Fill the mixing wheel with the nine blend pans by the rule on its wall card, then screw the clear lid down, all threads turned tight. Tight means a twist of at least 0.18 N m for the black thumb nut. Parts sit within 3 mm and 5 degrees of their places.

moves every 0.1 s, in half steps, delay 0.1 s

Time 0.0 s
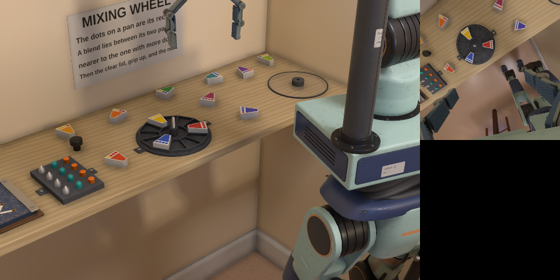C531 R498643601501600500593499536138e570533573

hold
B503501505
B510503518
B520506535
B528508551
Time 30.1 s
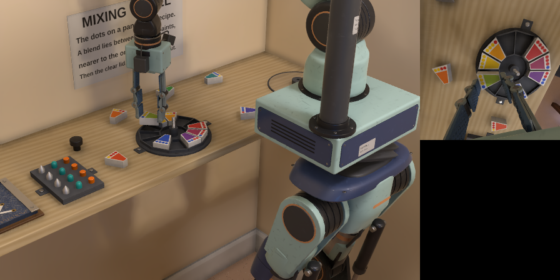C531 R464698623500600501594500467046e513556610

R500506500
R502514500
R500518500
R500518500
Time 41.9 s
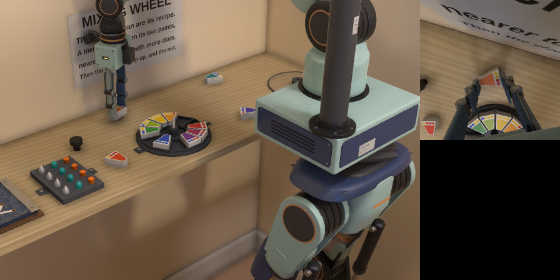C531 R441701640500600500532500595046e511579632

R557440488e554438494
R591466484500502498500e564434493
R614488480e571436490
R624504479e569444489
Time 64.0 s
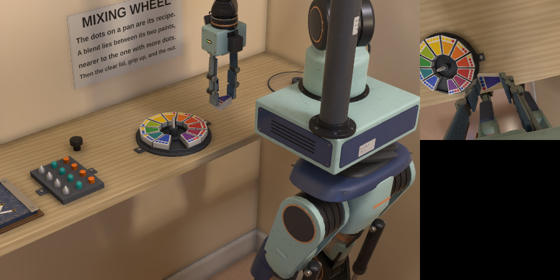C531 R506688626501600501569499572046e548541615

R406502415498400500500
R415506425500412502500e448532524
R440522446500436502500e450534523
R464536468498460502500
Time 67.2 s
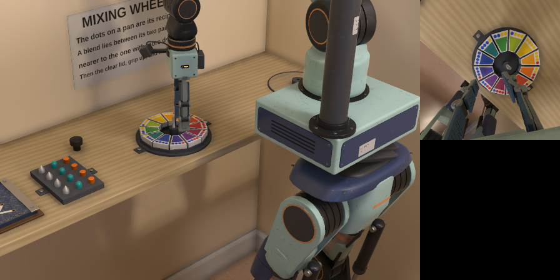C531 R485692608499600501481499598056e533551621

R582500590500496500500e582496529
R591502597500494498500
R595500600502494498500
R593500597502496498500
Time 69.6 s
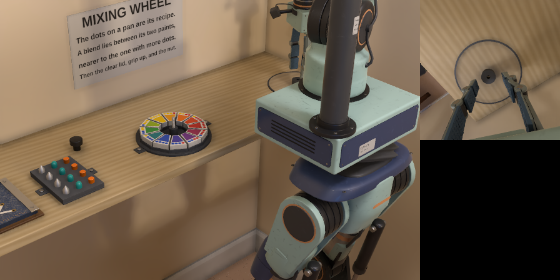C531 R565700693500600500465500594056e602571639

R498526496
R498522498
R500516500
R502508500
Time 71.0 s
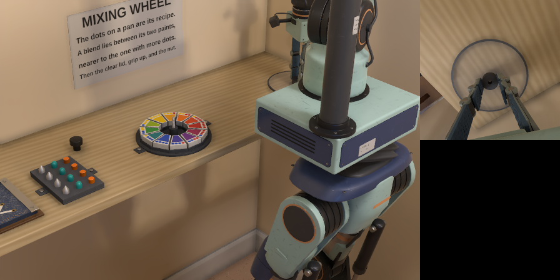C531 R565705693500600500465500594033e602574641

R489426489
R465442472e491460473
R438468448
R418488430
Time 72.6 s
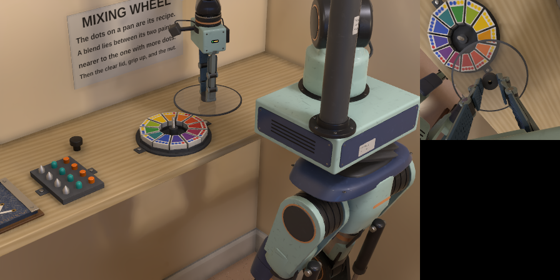C531 R497690634501600501466499594033e552551630

R418502430
R442504450498500502500
R469504473
R489504491
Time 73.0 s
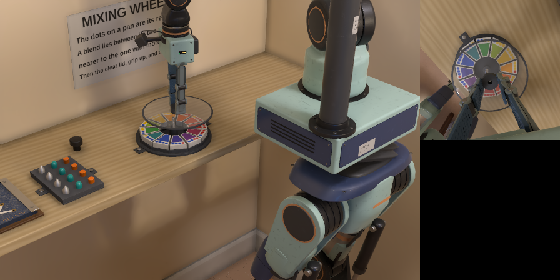C531 R480690620501600501466499594033e537554628

hold
hold
R500498500
hold
R500502500
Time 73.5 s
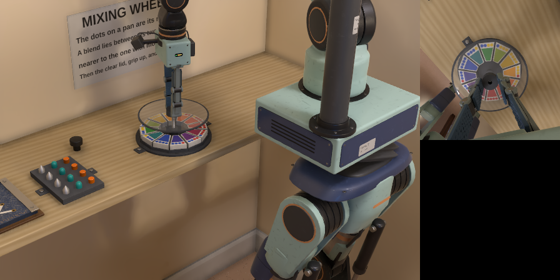C531 R478691618500600500466500594033e536555629

R500506500
R500508500
R500508500
R500510500
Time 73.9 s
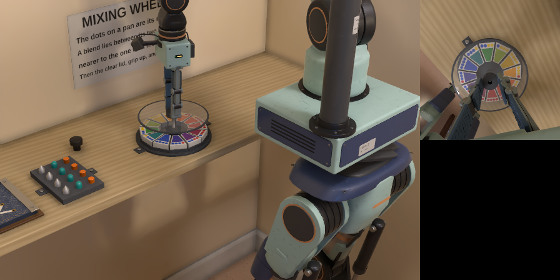C531 R478692618500600500466500594033e535555629

R500510500
R500510500
R500510500
R500510500
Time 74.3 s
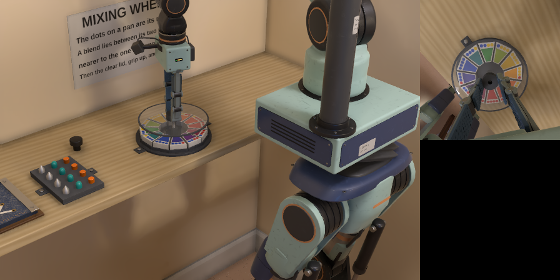C531 R478694618500600500466500594033e534557629

R500510500
R500510500
R500510500
R500510500
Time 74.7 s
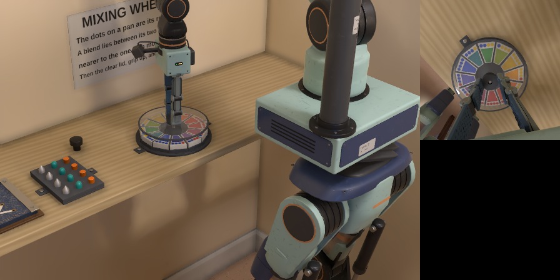C531 R478697618500600500466500594033e532558630

R500510500
R500510500
R500510500
R500506500
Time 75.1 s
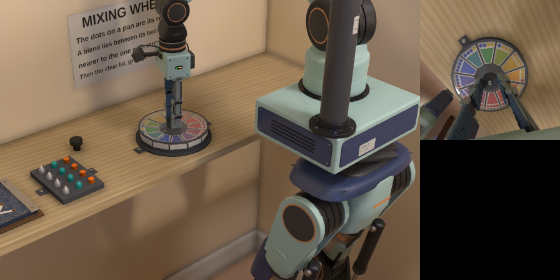C531 R478699618500600500465500594033e531559630

hold
hold
R500502500500498500523
hold
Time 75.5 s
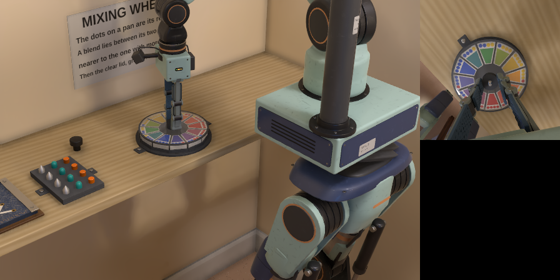C531 R478700618500600500465500594033e530560630

R500500500500500500500
hold
hold
hold
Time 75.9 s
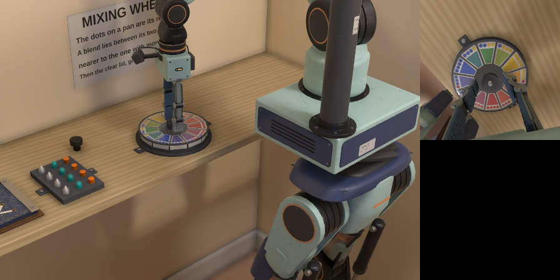C531 R478700618500600500465500594056e530560630

R500490500
R500472500
R500462500
R500464500e526486497
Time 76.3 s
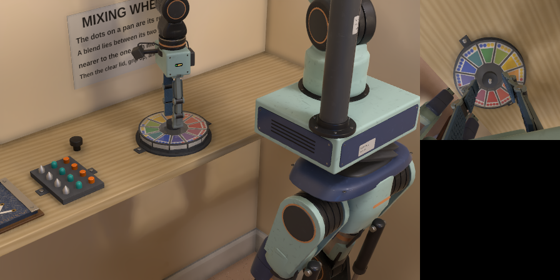C531 R478696618500600501465499594056e532558630

R500476500
R500490500
hold
hold
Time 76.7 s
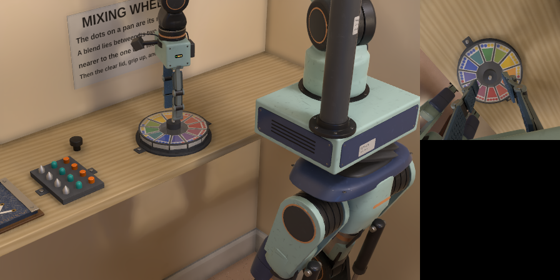C531 R478691618500600500465500594056e536556629

hold
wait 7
R494500499500496500500
R485500496500492500500
R461500490500478500500
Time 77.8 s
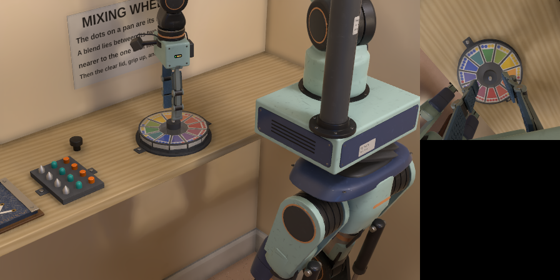C531 R478691618500600500463500593056e535556629

R425500480500456500500
R397500473500440500500
R380500469500432500500
R374500467502426500500
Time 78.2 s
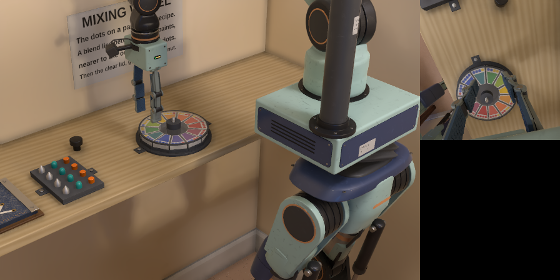C531 R460691613500600500433500574056e527563632

R372500467502424502500e419576497
R376502467500428502500e422578488
R384508472500434502500e423576478
R407516476502446504500e437564475
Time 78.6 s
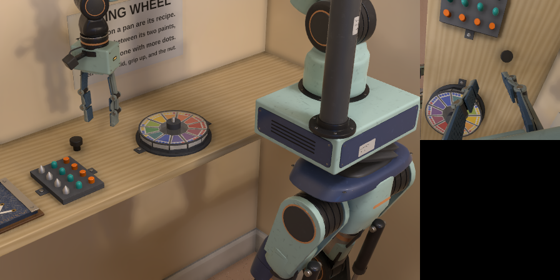C531 R432692606501600499404501527056e509580631

R438524485502464504500e457546478
R467520493500480504500
hold
hold
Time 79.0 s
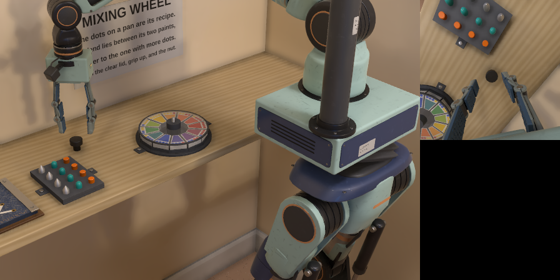C531 R420696603501600500400501503056e498592626

hold
hold
R498504500500496500500
R496510500500490500500
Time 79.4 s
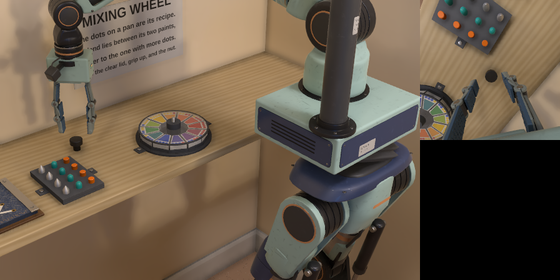C531 R421696603500600500400500503056e498592626

R496518500500488500500
R496524500502490500500
R498526500502494500500
R500524500
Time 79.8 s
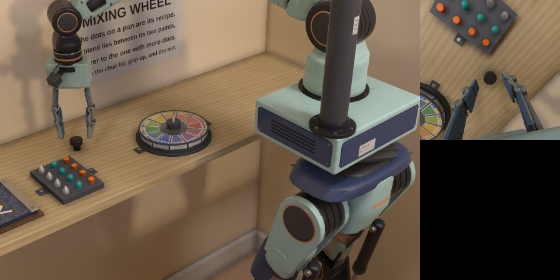C531 R420700603500600501400500495056e497594626

R500518502
R500514500
R500508500
R500504500500500500466
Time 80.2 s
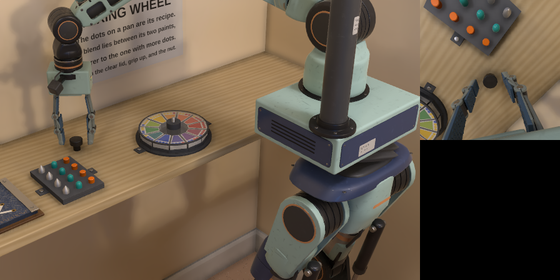C531 R420704603500600501400500495056e496596626

hold
hold
hold
hold
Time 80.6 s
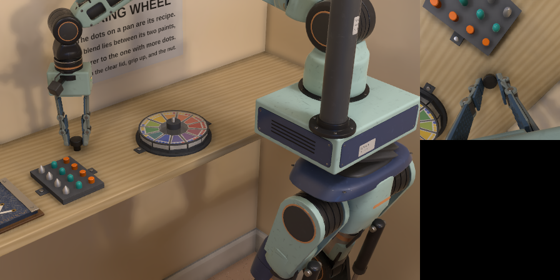C531 R420704603500600501400500495031e496597626

hold
R500496500
R500480500
R502460502500498500500
R517438504500490500500
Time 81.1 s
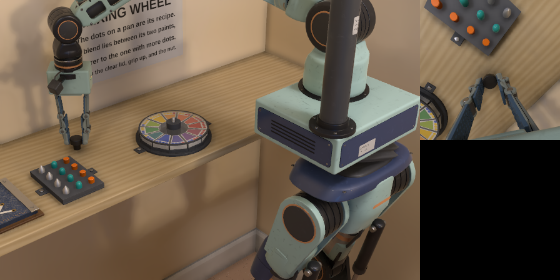C531 R420703603500600501400500495030e496596626

R537428508500480500500e543452526
R570442517500462500500
R601470525500446498500
R620490531500436498500
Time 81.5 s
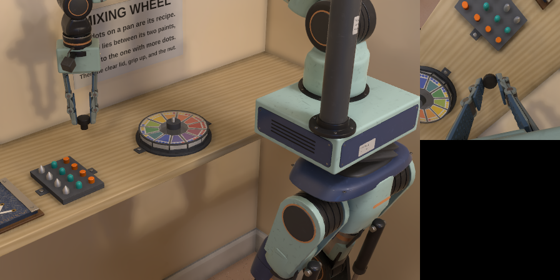C531 R428689605499600501402499479030e506585631

R628498533500430496500e601472556
R628500533500430496500e604480551
R628502533500430498500e607480543
R618502530500436498500e602484533
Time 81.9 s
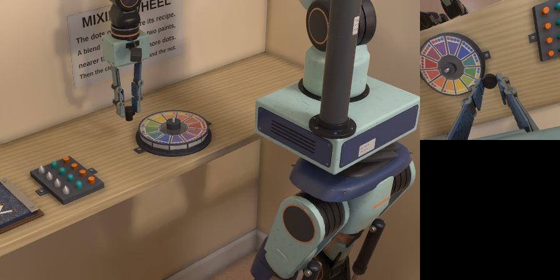C531 R455688612499600501425500434030e528577643

R601502525500444496500e589490523
R570506517500462496500e560496514
R537508510500480498500e531502509
R515506504500490498500
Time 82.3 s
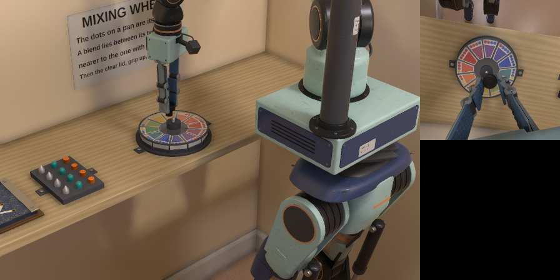C531 R477688618499600500457500410030e547574648

hold
hold
hold
R498502500
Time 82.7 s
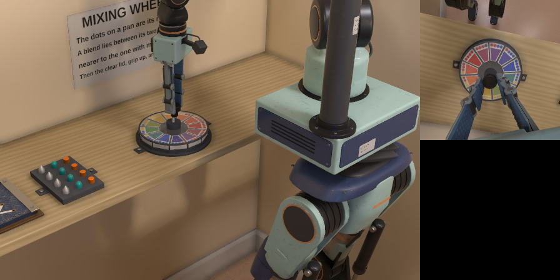C531 R479689618500600500461500408030e548575649

R496504498
R496506498
hold
R500502500502502502500
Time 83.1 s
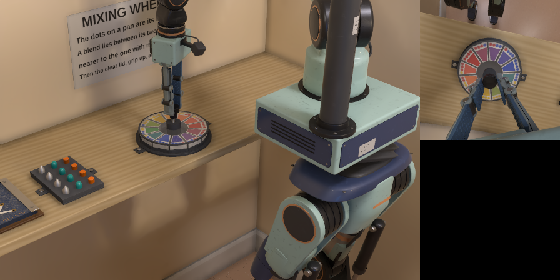C531 R478690618500600500461500408030e547575649

R500506500
R500510500500500500500
R500512500
R500510500
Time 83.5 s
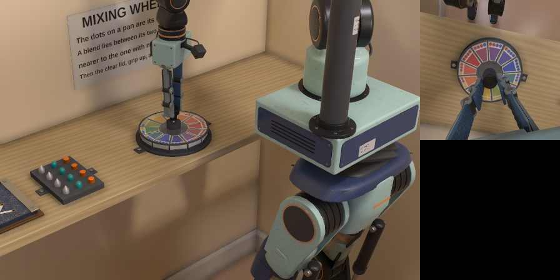C531 R478692618500600501461500408030e547575649

R498510500
R500500500
hold
hold
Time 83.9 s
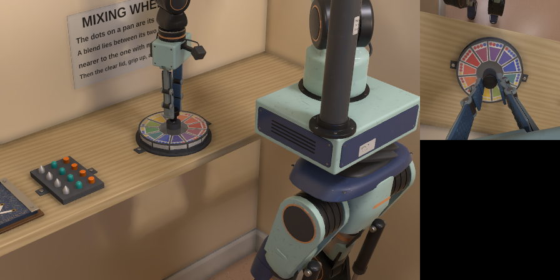C531 R478692618500600500461500408030e546576649

hold
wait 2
R500500500500550500500
R500500500498600500500e488474481
R500500498498614500500
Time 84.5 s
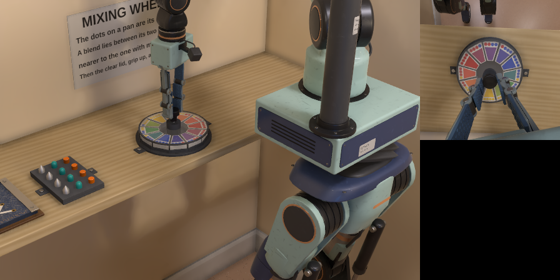C531 R478692618500600501438500421030e546574648

R500500498498616502500e487470477
R500500498498616502500
R500500498498618502500
R498500498498618502500e485470471
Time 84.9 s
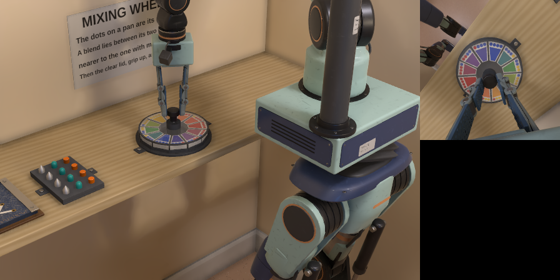C531 R478692618500600501400500498030e543568643

R498500498498618502500
R498500498498618502500
R498500496498618502500e480470464
R496500498498618502500
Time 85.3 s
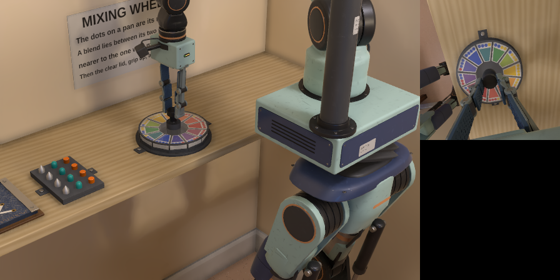C531 R479692618500600500428500569030e539561636

R496500498498616502500e478474464
R496500498498618500500
R496500498498618500500
R496500498498618502500e480480460
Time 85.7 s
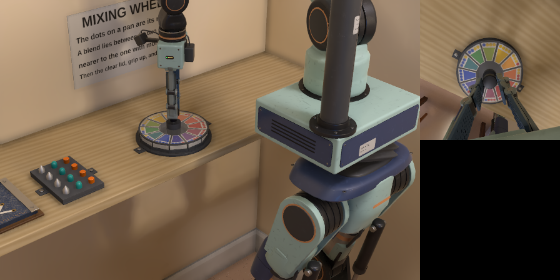C531 R479692618500600500521499598030e534555627

R496500498498618502500
R496500498498618502500
R496500498498618502500e482484464
R496500500500618502500
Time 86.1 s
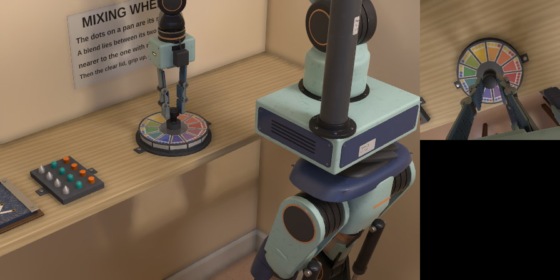C531 R479692618501600500589499545030e529551618

R496500500500616502500
R498500500500616504500e484488465
R498500500500616504500
R498500500498620502500
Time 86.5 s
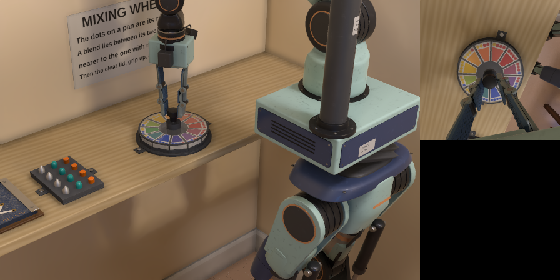C531 R478692618500600500591500459030e525548611

R498500498498620502500
R498500498500616502500
R500500498500616500500
R500500498500618500500e468498441
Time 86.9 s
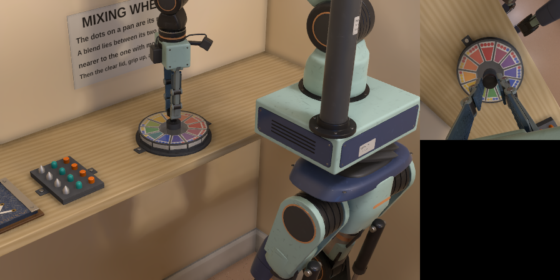C531 R478692618499600500534500406030e521547603

R500500498498610500500e460502428
R500500498498566500500
R498500496500522500500
hold
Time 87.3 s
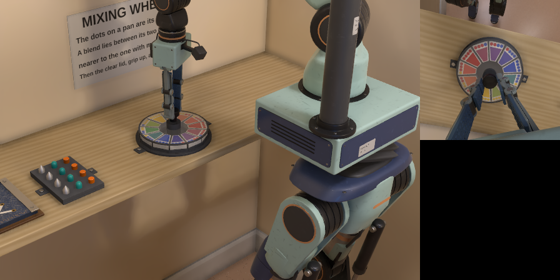C531 R478692619499600501461500408030e515547591

hold
R500500500500500500500
hold
hold
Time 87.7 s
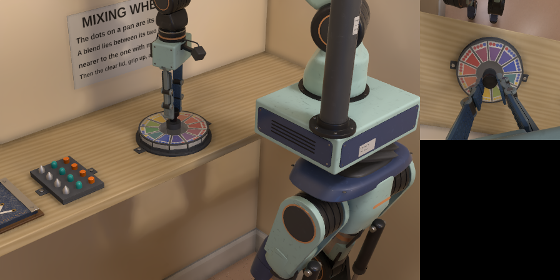C531 R478692619499600501460500409030e514547591

hold
R500500500500500500500
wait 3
R500500500500500500514
hold
hold
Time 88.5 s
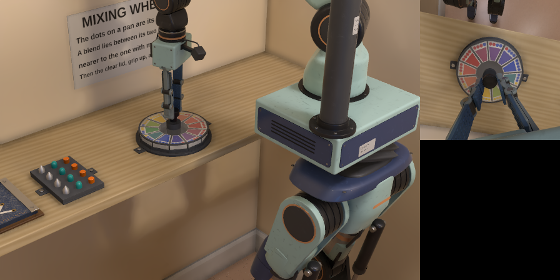C531 R478692619499600501459500409031e514547591

hold
hold
R500500498500466500500
R500500498500416498500e505500510
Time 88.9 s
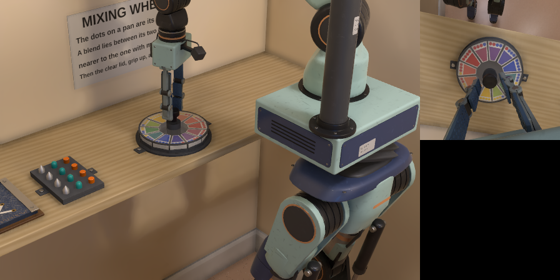C531 R478692619499600501459500409045e514547591

R500500498502388498500
R500500498502384500500
R500500502502384500500
R500500502502382500500
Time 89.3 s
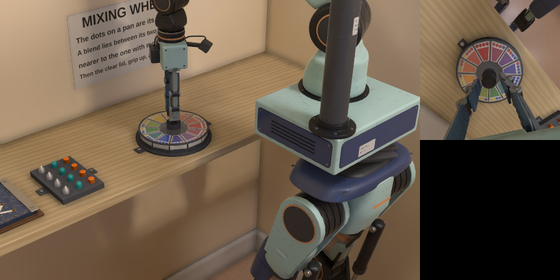C531 R478692618500600501532501405045e516546594

R498500500500384498500e520500540
R500498500500384498500
R500500500500382500500
R500500500502382500500
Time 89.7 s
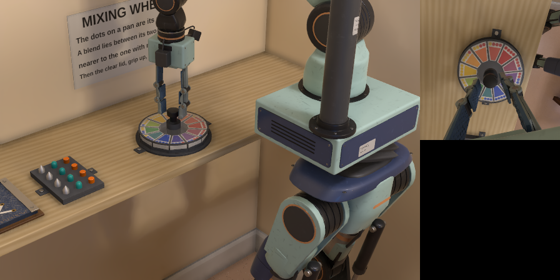C531 R478692618500600501594500466045e521547602

R500500500502382500500
R500500500500384498500e521508542
R500500500500382498500
R500500502502384500500
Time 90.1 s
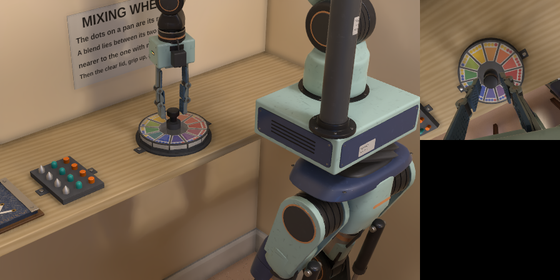C531 R478692618500600501585500553045e525548610

R500502500502384500500
R500500500502384498500e523516542
R500500500502382498500
R502500500500382500500
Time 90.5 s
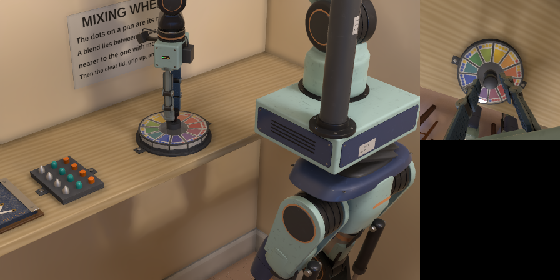C531 R478692618500600501524499597045e529550618

R500500498500382500500
R500500500502382500500
R500500500502382498500
R500500502502382498500e523530544
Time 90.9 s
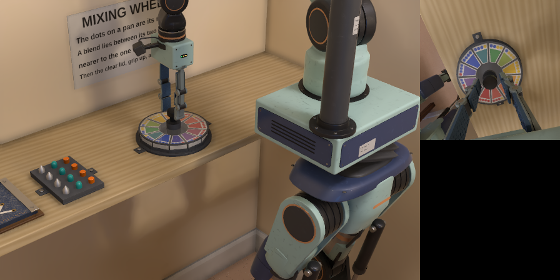C531 R478692618499600501430499572045e534554626

R500502502502382500500
R502502500500384500500
R502500498502382498500
R500500500502382500500e520534536
